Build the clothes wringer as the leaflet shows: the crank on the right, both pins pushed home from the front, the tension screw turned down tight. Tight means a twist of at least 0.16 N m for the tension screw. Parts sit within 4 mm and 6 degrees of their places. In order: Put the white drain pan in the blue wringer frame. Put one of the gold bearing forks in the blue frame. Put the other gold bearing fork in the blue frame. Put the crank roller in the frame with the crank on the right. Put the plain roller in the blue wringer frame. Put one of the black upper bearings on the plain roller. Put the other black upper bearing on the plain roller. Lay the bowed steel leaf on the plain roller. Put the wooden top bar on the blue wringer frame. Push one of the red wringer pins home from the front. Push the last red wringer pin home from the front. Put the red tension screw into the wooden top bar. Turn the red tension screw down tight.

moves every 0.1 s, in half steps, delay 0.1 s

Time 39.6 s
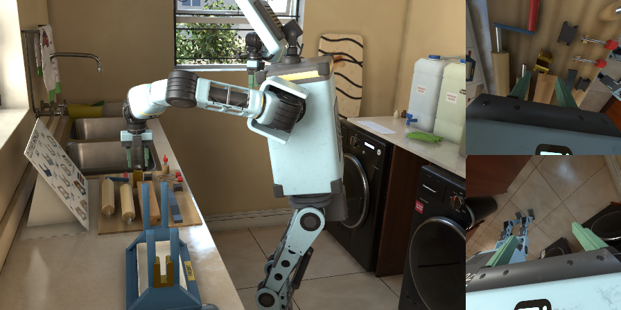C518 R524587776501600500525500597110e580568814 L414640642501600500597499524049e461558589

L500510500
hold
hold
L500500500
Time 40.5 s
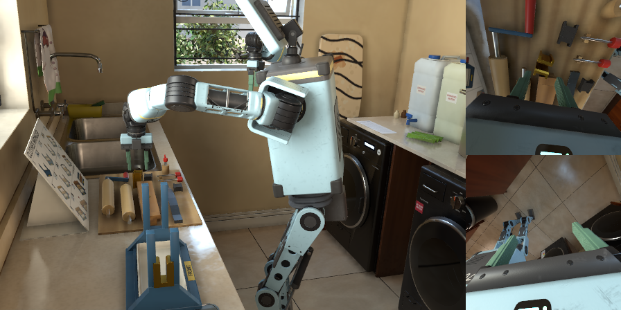C518 R524587776501600500525500597110e580568814 L413643642501600499599499515049e460562589

L497522499501512502500e497514502
L502516499
hold
hold
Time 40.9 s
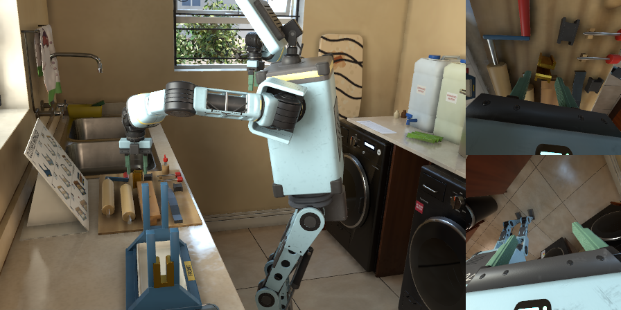C518 R524587776500600500525500597110e580568814 L412647642500600500600500508049e460564589

hold
hold
R500504500 L499496498
R498514501499500498500e495512503 L499494498e496502493
R498524501e492522502 Le490508487
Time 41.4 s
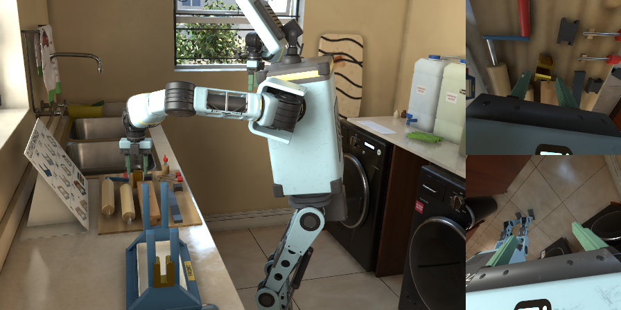C518 R524588776501600500525500597110e580569814 L412646642500600500600500508049e460564588

R498526501e493526504 L500504500e487514487
R500514500e498520501 L498498501e491510489
R503504498501500502500e503510501 Le496506493
R503498498501500502500
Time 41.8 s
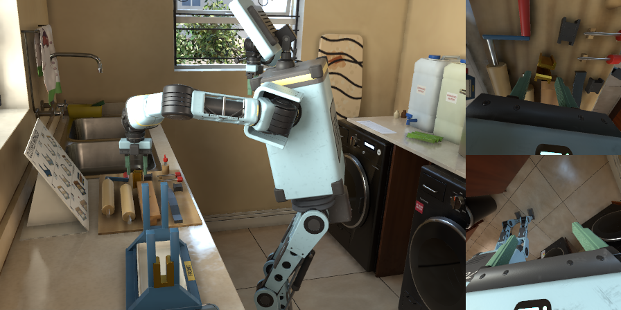C518 R523593776501600500525500597110e579573814 L412647642500600500600500508049e458566586

hold
hold
hold
R500502500
